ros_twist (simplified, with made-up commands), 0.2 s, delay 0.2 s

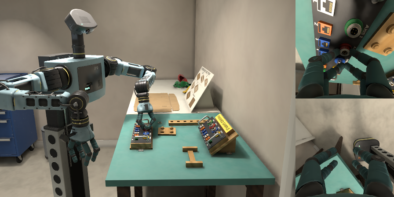R 364 -390 111, 0 0 -100, -99 11 0, 38, tips 18 -27 131, 19 27 131, -19 26 131, -19 -26 131. L 383 103 57, 22 -24 -95, 75 66 0, 19, tips 19 17 130, 19 -18 130, -19 -6 126, -19 6 126. Base. Camera 951 -1045 561, -42 87 -26, 90 43 -3

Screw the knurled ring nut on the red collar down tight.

right_twist: {linear: {x: 0.000, y: 0.000, z: 0.000}, angular: {x: 0.00, y: 0.00, z: 0.00}}
right_gripper: {position: 0.038}
right_thumb: {thumb_x: 0.000, thumb_y: 0.000, thumb_z: 0.000}
right_index: {index_x: 0.000, index_y: 0.000, index_z: 0.000}
right_middle: {middle_x: 0.000, middle_y: 0.000, middle_z: 0.000}
right_ring: {ring_x: 0.000, ring_y: 0.000, ring_z: 0.000}
left_twist: {linear: {x: -0.031, y: 0.004, z: 0.000}, angular: {x: -0.02, y: -0.01, z: -2.07}}
left_gripper: {position: 0.004}
left_thumb: {thumb_x: 0.000, thumb_y: 0.000, thumb_z: 0.000}
left_index: {index_x: 0.000, index_y: 0.000, index_z: 0.000}
left_middle: {middle_x: 0.000, middle_y: 0.000, middle_z: 0.000}
left_ring: {ring_x: 0.000, ring_y: 0.000, ring_z: 0.000}
cmd_vel: {linear: {x: 0.000, y: 0.000}, angular: {z: 0.00}}
